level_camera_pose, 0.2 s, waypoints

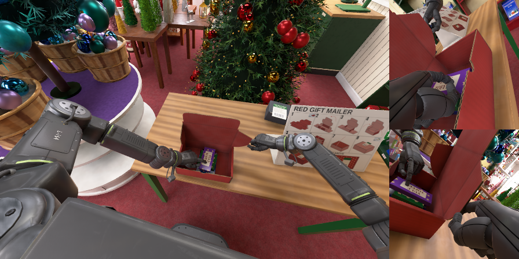R 262 577 341, -30 95 9, -76 -29 58, 0, tips 27 66 79, 23 92 102, 4 34 54, -9 32 50, -18 31 46. L -4 643 291, 20 98 5, -90 20 -39, 0, tips 28 -65 79, 24 -96 100, 5 -34 54, -8 -32 49, -19 -32 46. Base. Head 15 52. Camera 683, 0 78 62, 100 0 0
R565644335470595509424471558000t500500500i500500500m500500500r500500500l500500500 L499661323520598505410520461000t500500500i500500500m500500500r500500500l500500500 B500500500 E500500

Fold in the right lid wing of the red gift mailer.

R559646330468594509424469557000t501500501i501501500m500499500r500499500 L499662323519598505410520461000i499507503l501500500
